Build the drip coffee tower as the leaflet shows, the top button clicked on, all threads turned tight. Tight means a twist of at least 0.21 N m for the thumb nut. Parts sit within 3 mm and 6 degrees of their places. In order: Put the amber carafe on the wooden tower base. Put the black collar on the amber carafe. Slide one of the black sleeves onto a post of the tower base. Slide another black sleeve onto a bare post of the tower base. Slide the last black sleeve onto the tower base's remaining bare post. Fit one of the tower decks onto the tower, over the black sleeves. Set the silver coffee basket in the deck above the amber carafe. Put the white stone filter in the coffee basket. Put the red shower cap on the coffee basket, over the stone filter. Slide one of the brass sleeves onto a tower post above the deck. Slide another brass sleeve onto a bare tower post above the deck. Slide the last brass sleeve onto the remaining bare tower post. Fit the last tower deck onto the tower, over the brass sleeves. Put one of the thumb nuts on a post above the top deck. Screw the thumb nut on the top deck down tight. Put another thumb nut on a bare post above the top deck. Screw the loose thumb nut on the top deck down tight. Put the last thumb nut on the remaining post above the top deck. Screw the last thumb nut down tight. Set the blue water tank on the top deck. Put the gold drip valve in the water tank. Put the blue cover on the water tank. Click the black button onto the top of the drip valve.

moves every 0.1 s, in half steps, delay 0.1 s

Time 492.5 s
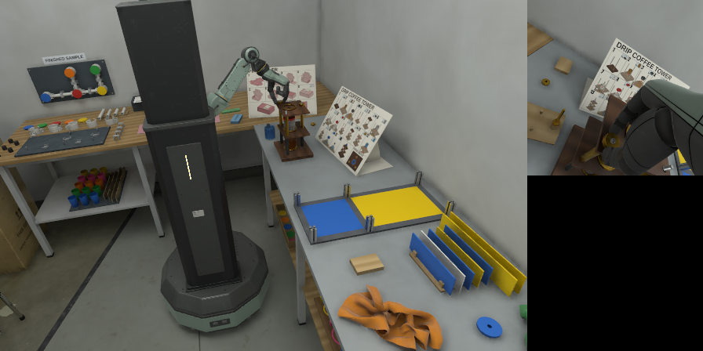C532 R509650663500600500600500501009t518536648i522575650m508553576r486551567e421644621

hold
hold
Rt502514496i501488496
Rt499501500i500499500m500499500
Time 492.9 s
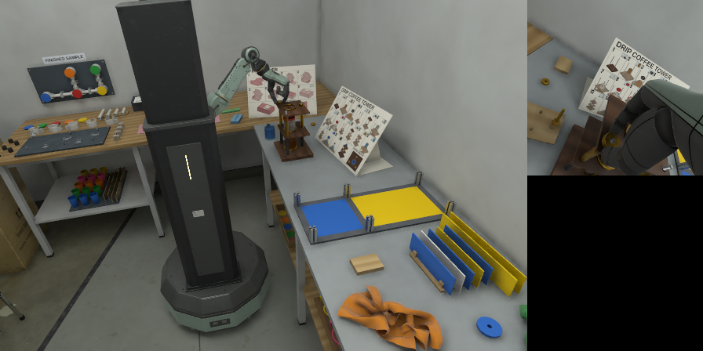C532 R509650663500600500600500502009t519536648i522575650m508554576r486552567e421644621

Rt499500500i500501500r500499500
Rt499499500
hold
Rt500499500i500501500
Rt500496500i500504500
Ri500505500
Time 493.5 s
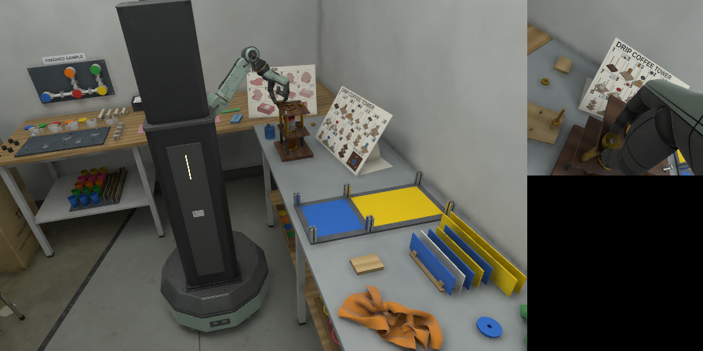C532 R509650663500600499600500501014t518533649i521578650m508553576r486551567e421644621

hold
Ri500501500
R500500500500492500500
R500500500500478500500
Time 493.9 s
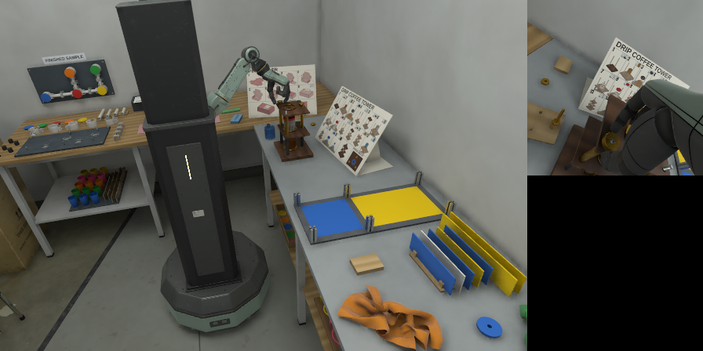C532 R510650663500600499600500504018t518530649i521582650m508553576r486551567e421644621

R500500500501460501500
R499500501501440501500i499499500
R500500500501428499500
R500500500501430499500i500499500
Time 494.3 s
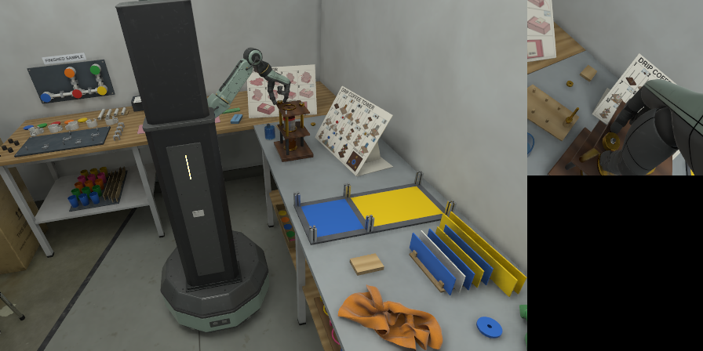C532 R509650663500600500590500544018t518530649i521581650m508553576r486551567e421644618

R500500500501444501500
R500500500501470501500m500500502r500500502
Rt501500500m500499505r500499504
Ri499501500m500500507r500499506
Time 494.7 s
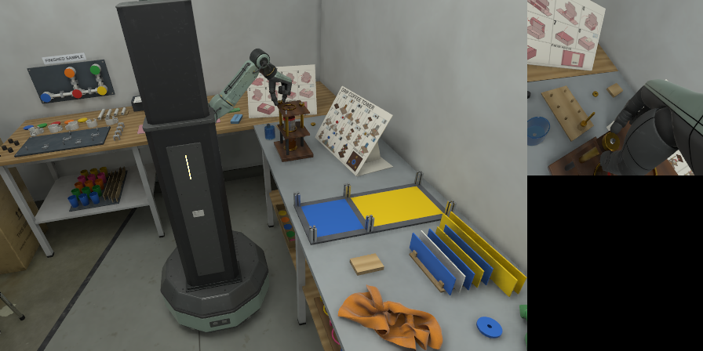C532 R510650663500600500575500566017t518530649i521581650m508553578r487550569e424644617

Rt501503500i499498500m499500512r500498511
Rt501506500i500496500
hold
Rt500505500i500495500r500500501
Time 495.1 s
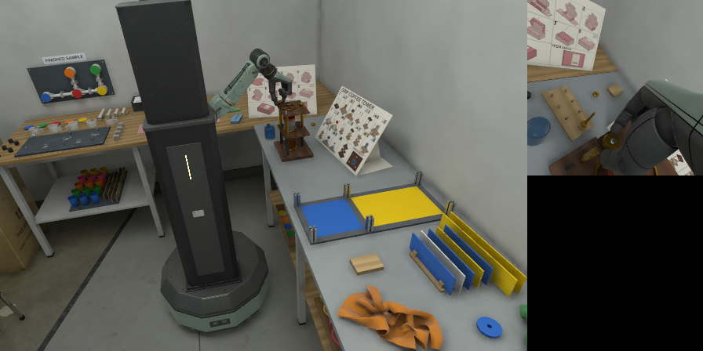C532 R509650663500600500576500565012t519534649i521578650m508553590r487548580e424644617

Rt500499500i500495500
R500500500t501507498i501494498m500500499r500500499
Rt502516495i502486495m500500496r500500497
Rt503525492i504478492r500500496
R500498500500502500500m500500496
R500498500500512500500m500500496r500500497
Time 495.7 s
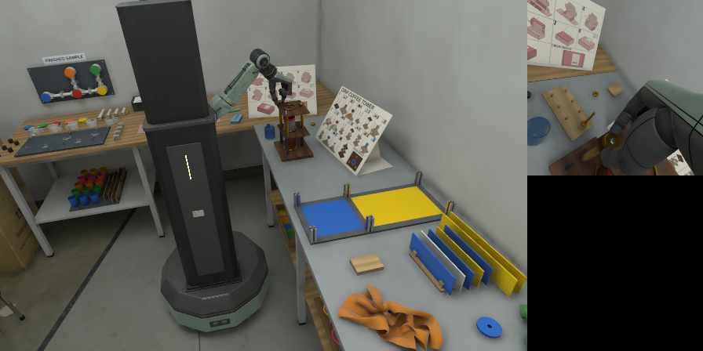C532 R509650663500600500576500565009t519536648i522576650m508553586r487548576e424644617

R500500500500520500500r500500497
R500498500499528499500m500500496r500500497
R500498500499532499500m501500496r500501497
R500500500500532500500r500501497
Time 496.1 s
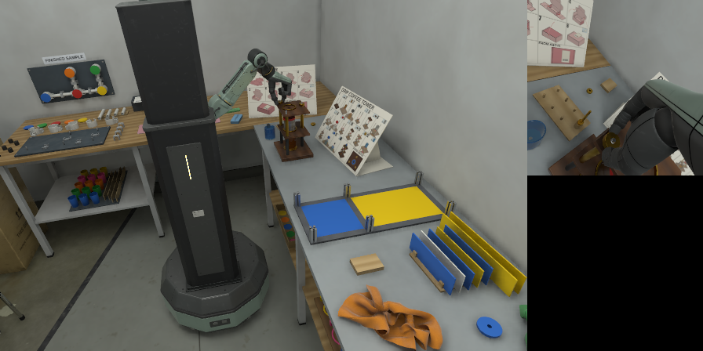C532 R509650663500600500586500552009t517536648i522576650m508553581r487548573e422644617

R500500500500532500500t506524492m500500497r500501497
R501498499500534500500m500500497r500501497
R500498500500532500500
R500500500500530500500m500501498r500501498
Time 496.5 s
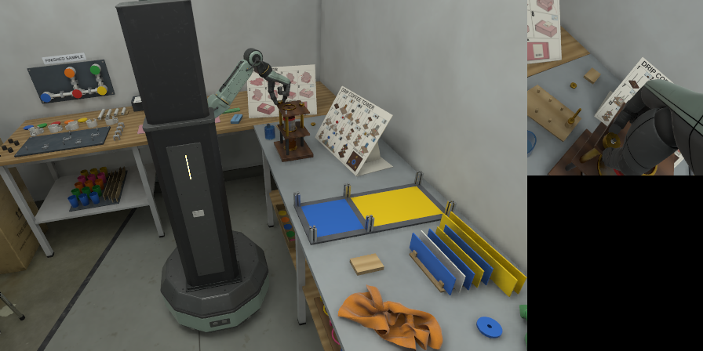C532 R509650663500600500596500529009t517536648i522576650m508553577r487550569e420645618

R500500500500528500500
R500498500499524501500
R501498499499522501500t508524493r500501499
R500500497499518499500
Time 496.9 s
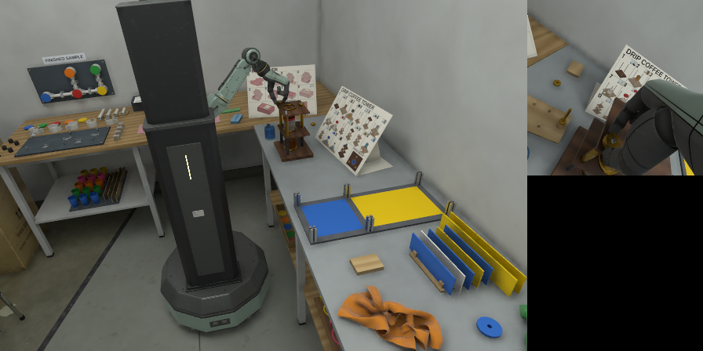C532 R509650663500600500599500510010t517536648i523576650m508554576r487551568e421644620

R500498497499514499500
R500498500500508500500
R500500500
hold
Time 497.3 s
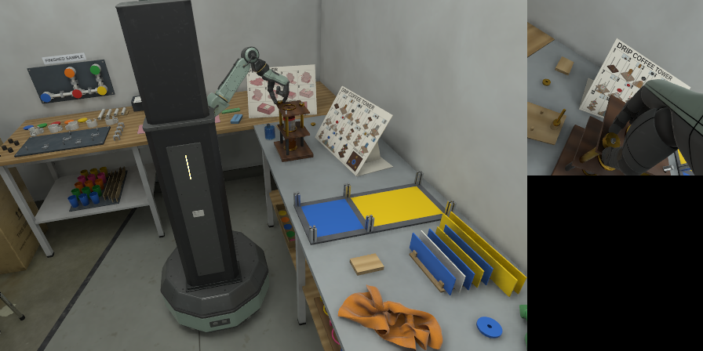C532 R509650663501600500600499502010t518536648i523576650m508554576r486552567e421644621

hold
Rt505516496i501486496
Rt501504499i500497499
Rt500499500i500501500
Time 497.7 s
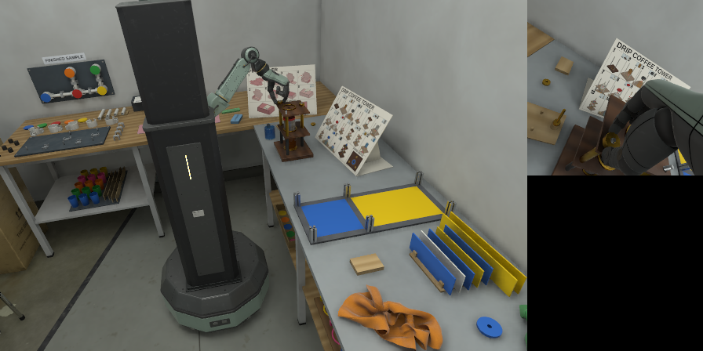C532 R509650663501600500600499502013t518534649i522578650m508554576r486552567e421644621

hold
Rt500499500
Ri500501500
Rt501497500i500503500
Rt501496500i500504500
hold
Ri499501500m500499505r500498505
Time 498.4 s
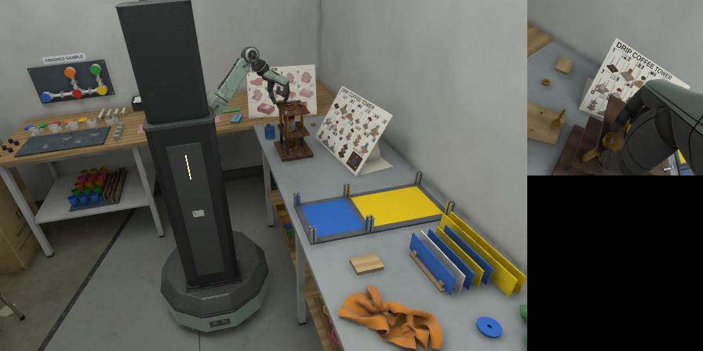C532 R509650663500600500600500502019t518530649i522582650m508554576r486552567e421644621

R500500500500496500500i498500500m500498508r500497507
R500500500500482500500t501500500m500499508r500497507
R500500500500472500500m500500505r500499505
R500500500500478500500
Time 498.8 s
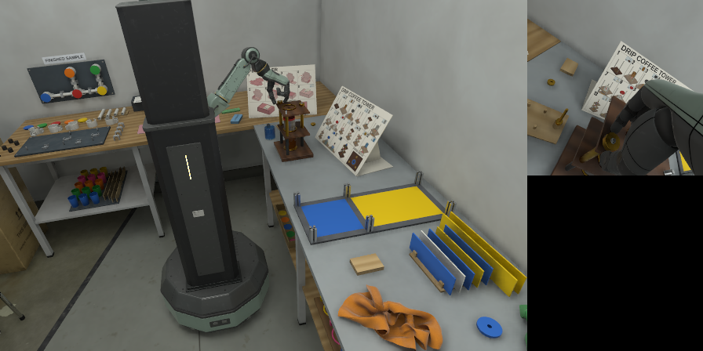C532 R509650663500600500599500513018t519530649i521582650m508552584r487548575e420644620

R499500499500488500500
hold
R500500500
Rt500501500m500500504r500500504
Rt500504500i500496500
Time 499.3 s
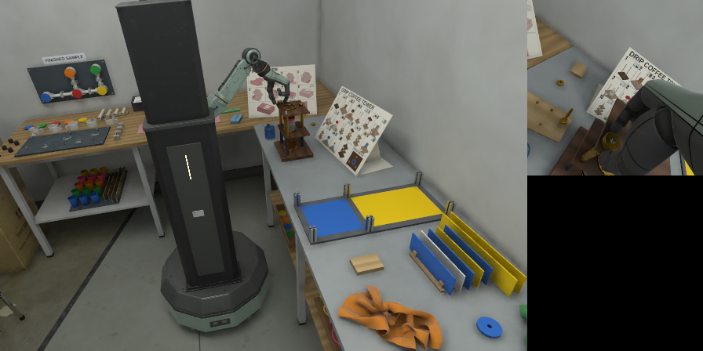C532 R509650663501600500598500519018t519530649i521582650m508553585r487548576e420645619

Rt500505500i500495500
Rt500505500i500495500
Rt500504500i500495500
Rt500499500i500494500
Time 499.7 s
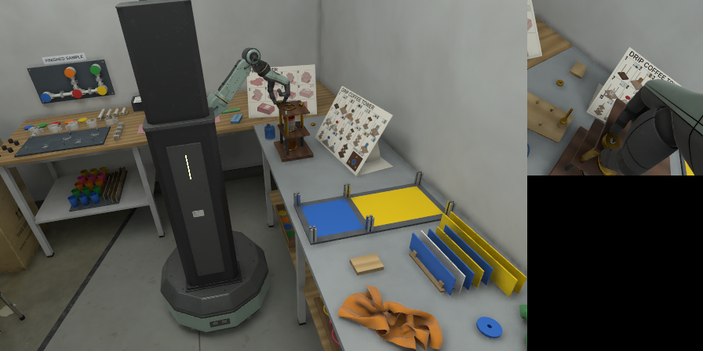C532 R509650663501600500598499519012t519534649i520578650m508553589r487548580e420645619

Rt501506498i501493498r500500499
Rt502515496i503485495m500500497r500500496
Rt503524492i504477491m500500496
Rt503524493r500500496
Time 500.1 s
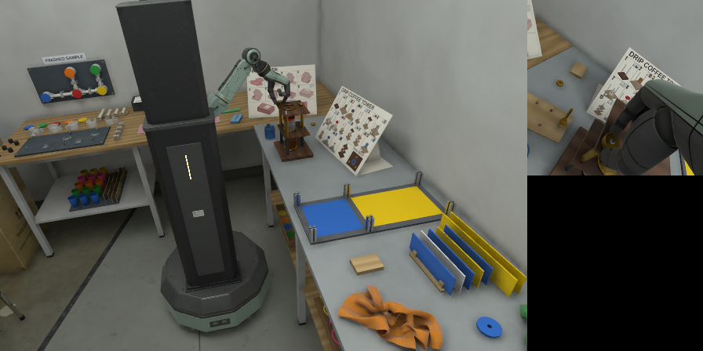C532 R510650663501600500598499519010t519535648i521576650m508553588r487549577e420645619

Rm500500496r500500497
R500500500500504500500t503523493i504477492m500500496r500500497
R500500500500512500500m500500496r500500497
R499500499500518500500m500500496r500501497
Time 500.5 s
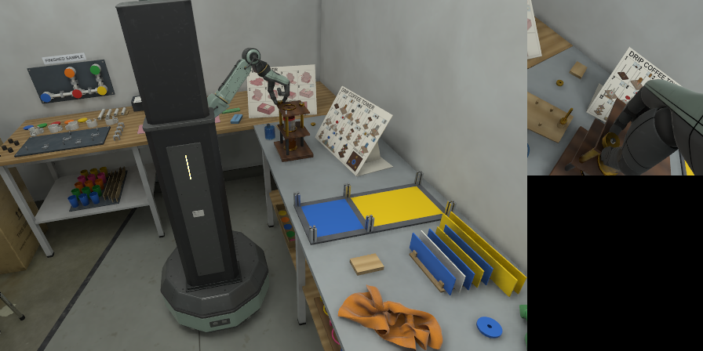C532 R510650663501600500599499516009t519536648i522575650m508553582r487549573e420645619

R499500501500520500500
R500500500499520501500m500500496r500501497
R499500499499522501500
R499500499500522500500t507523493m500501497r500501497
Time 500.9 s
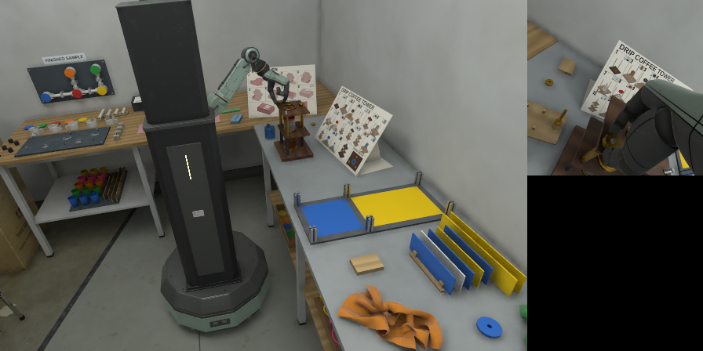C532 R509650663500600500600500502009t516536648i522575650m508553578r487550570e421644621

R499500499500522500500
R499500499500520500500
R499500499500520500500t510523493r500501499
R499500499499516501500
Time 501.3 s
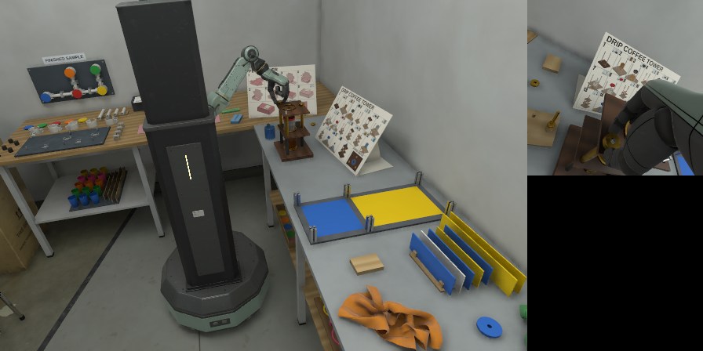C532 R509650663501600500599499486009t515536648i523575650m508554576r486551568e422644623

R499500499499512501500
hold
hold
Rt511524493
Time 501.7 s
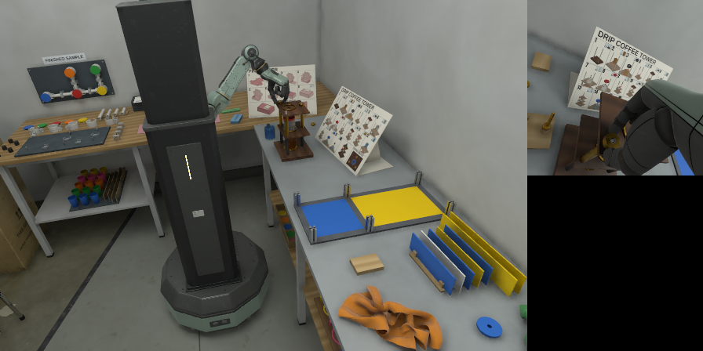C532 R509650663501600500598499480009t516536648i523575650m508554576r486551567e422644624

hold
hold
Rt508516496i501485496
Rt501504499i500496499
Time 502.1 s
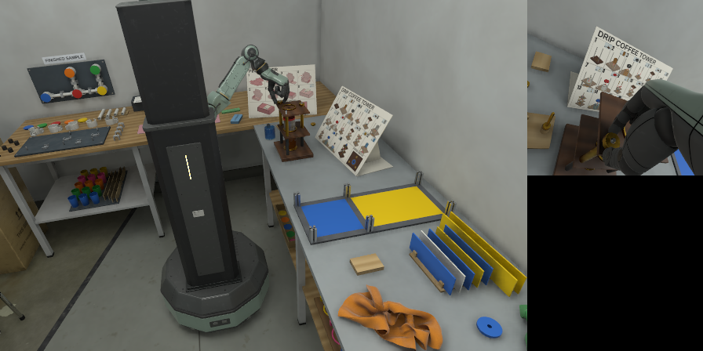C532 R509650663500600500598500480010t517536648i523576650m508554576r486551567e422644624

R499500499500502500500t499500500i500501500
Rt500499500
hold
Rt501499500i500500499
Rt501496500i500503500
Rt502495500i498505500m500499505r500498505
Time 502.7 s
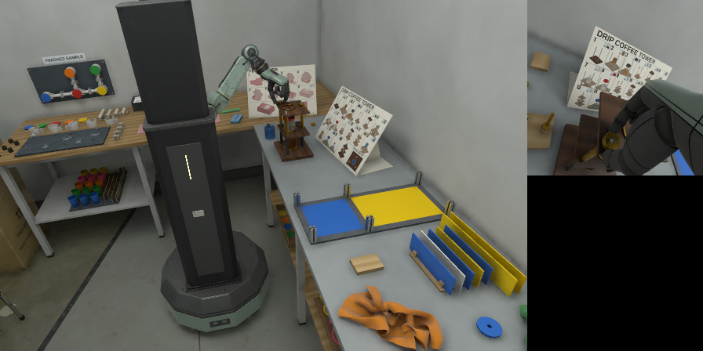C532 R509650663500600500598499479013t516534648i523578650m508554576r486551567e422644624

Rt502496500i497505500m500499507r500499506
Rt502499500i497504500m500500507r500500508
Ri497503499m500500507r500499507
Rt501500500i499500500m499500506r500499506
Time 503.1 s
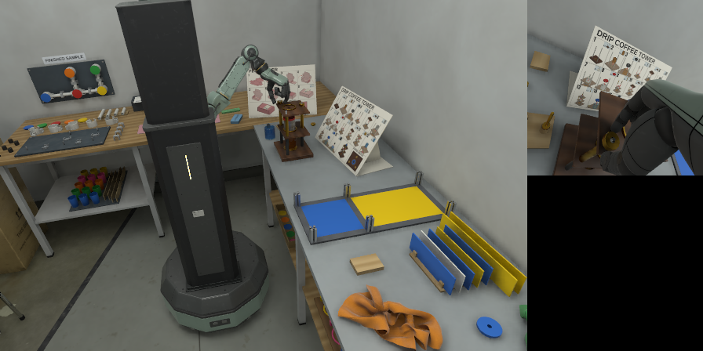C532 R509650663500600500598499479019t518530648i520584650m508553583r487550574e422644624

Rt501500500i500499500m500499504r500498504
Ri500498500m500500503
Ri500497500m500500502
R500500500500496500500i500498500
R500500500500482500500i500499500
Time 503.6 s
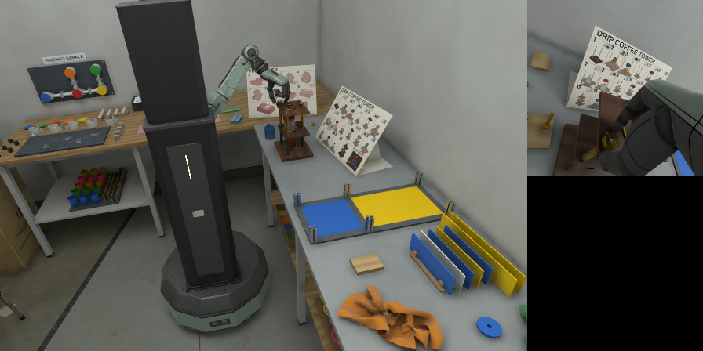C532 R509650663500600500598499479018t519530648i520583650m508552589r487548580e422644623

R500500500500466500500
R500500500500454500500
R500500500501456501500
R500500500503474500500
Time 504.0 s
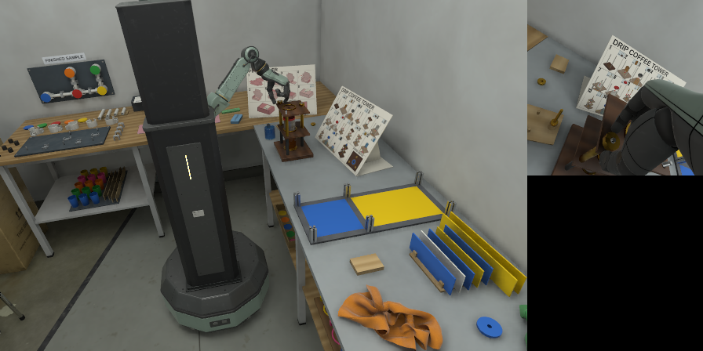C532 R509650663500600499600500506018t519530648i520582650m508552589r487548580e421644620

R500500500501492499500
hold
Rt500502500i500498500
Rt500504500i500495500
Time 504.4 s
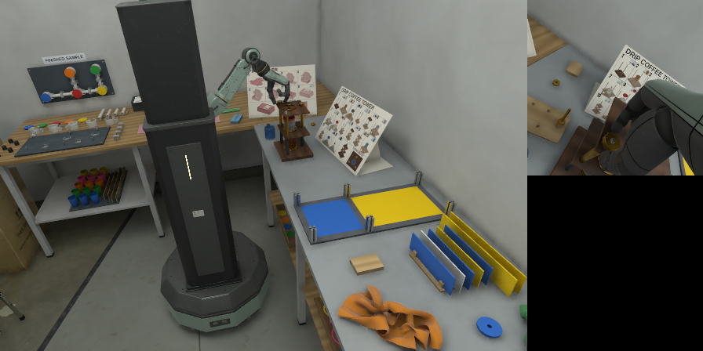C532 R509650663501600500599499514018t519530648i520582650m508552589r487548580e420645619

Rt500504500
Rt500504500i501495500
Rt500504500i501495500
Ri500497500
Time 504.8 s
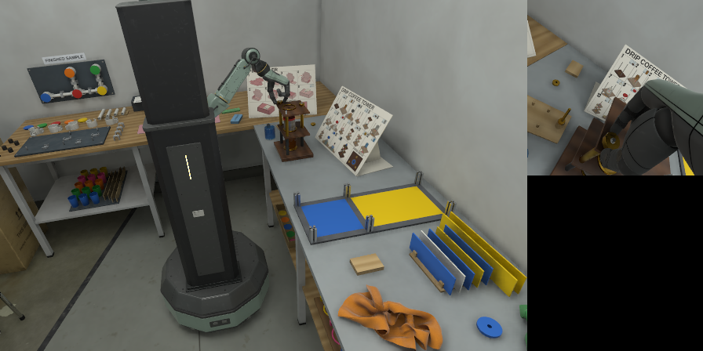C532 R509650663501600500599499513011t519535649i521577650m508552589r487548580e420645619

R500500500t501505499i501494498
Rt501513496i502485495m500500497r500500497
Rt502522493i504477492m500500496r500500496
Rt502522493
Rt503523493i504477492m500500496r500500496
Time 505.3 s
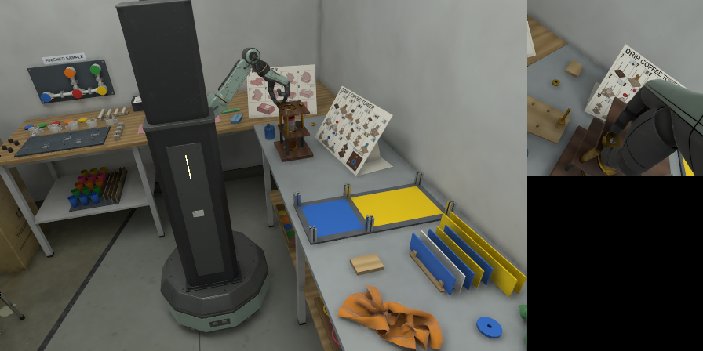C532 R509650663501600500599499513008t519536648i521575650m508552586r487548576e420645619

Rm500500496
R500498500500502500500m500500496r500500497
R499498501500508500500m500500496r500501497
R499500501500514500500
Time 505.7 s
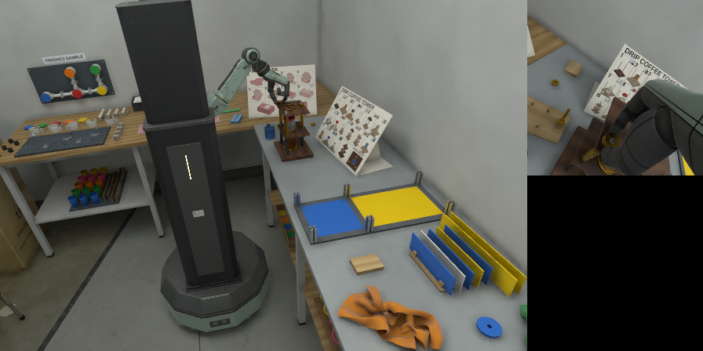C532 R509650663501600500599499511008t519536648i522575650m508553581r487548572e420645620

R500500500500518500500m500500496r500501497
R500500500500520500500
R500500500500522500500m500501497r500501498
R499500499499522501500
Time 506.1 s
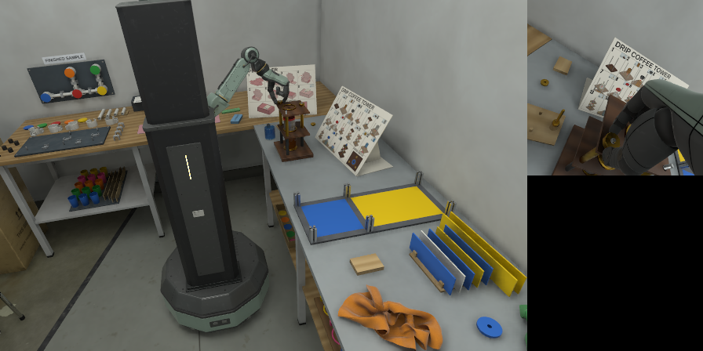C532 R509650663501600500600499496008t517537648i522575650m508553577r487550569e421644621

R499500499499522501500t507523493r500502498
R499500499500520500500
R499500499500520500500
R499500499500518500500t510523493
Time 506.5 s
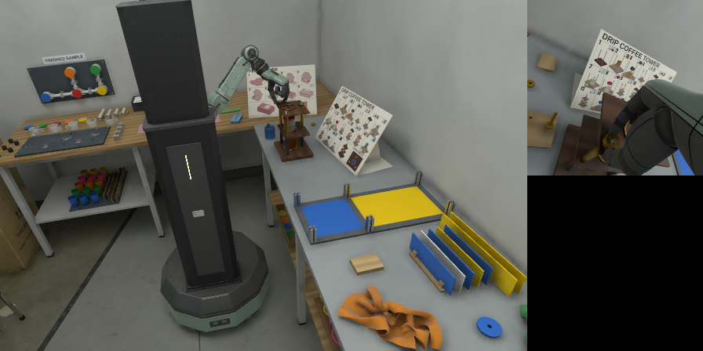C532 R509650663501600500598499481009t515537648i523575650m508554576r487552567e422644623

R499500499499514501500
R499500499499510501500t512523492
hold
hold
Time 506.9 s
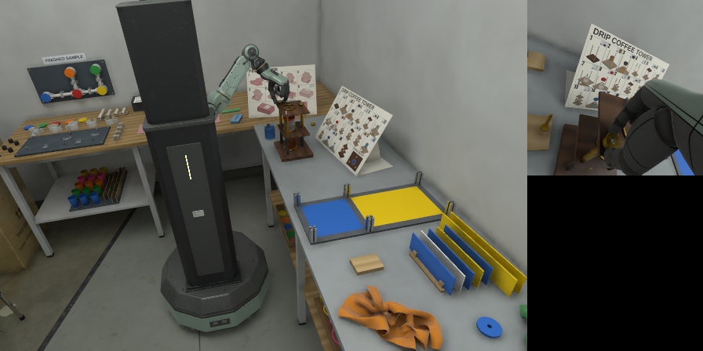C532 R509650663500600500597500474009t515537648i523575650m508554576r487552567e423643624

hold
Rt509515496i501485495
Rt502504499i500496499
Rt499500500i500501500
Rt500499500
Ri500501500
Rt501499500
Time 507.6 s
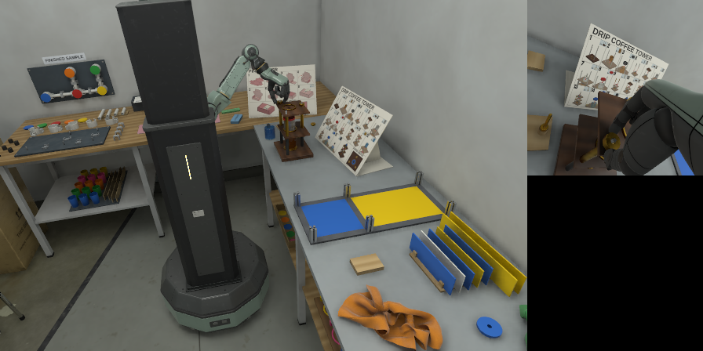C532 R509650663500600500597500474012t515535648i523578650m508554576r487552567e423643625

Rt501496500i500503500
Rt500495500i499504500
Rt500497500i499505500
hold
hold
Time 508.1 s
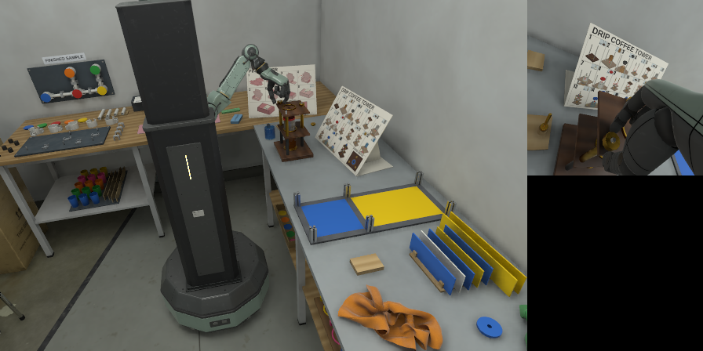C532 R509650663500600500597500474018t515530648i522582650m508554576r487552567e423643625

hold
R500484500
R503470503t501498500i499503500m500499503r500499503
R509464517500496500500t503495501i499505500m500500507r500497507
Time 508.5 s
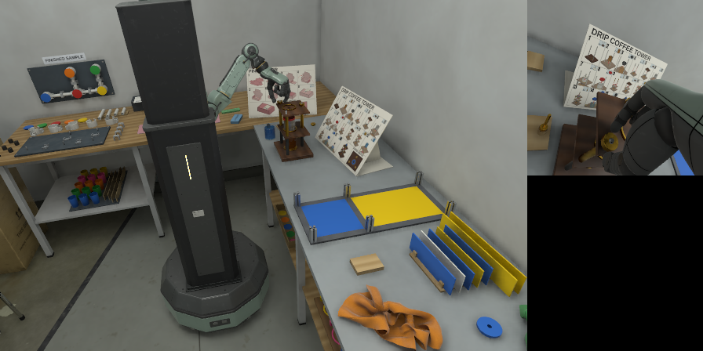C532 R509647663500600500597500474019t515530648i522583650m508553577r487551568e425643626

R514470534500490500500t503495501i498504500m500500507r500497508
R526488551500486500500t503496501m500500507r500498508
R537506562500482500500t502498500m500499506r500500505
R548522573500482500500m500499505r500500504
